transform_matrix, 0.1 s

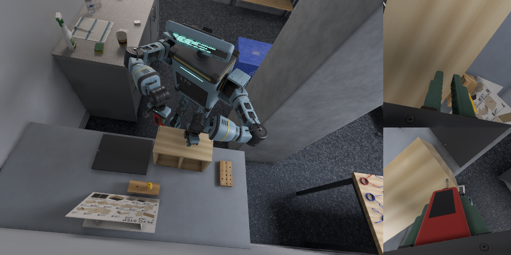R 461 34 1184, 0 -1 -100, 9 -100 1, 42. L 435 233 1096, 15 0 -99, 70 71 10, 14. Base. Camera 859 378 2058, -47 -17 -87, -58 80 15
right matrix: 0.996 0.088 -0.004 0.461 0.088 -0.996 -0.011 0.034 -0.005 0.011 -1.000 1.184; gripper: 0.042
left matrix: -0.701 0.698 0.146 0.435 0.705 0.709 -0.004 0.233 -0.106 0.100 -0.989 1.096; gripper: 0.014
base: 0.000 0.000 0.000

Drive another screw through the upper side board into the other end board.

right matrix: 0.996 0.088 -0.004 0.460 0.088 -0.996 -0.010 0.034 -0.004 0.010 -1.000 1.183; gripper: 0.032
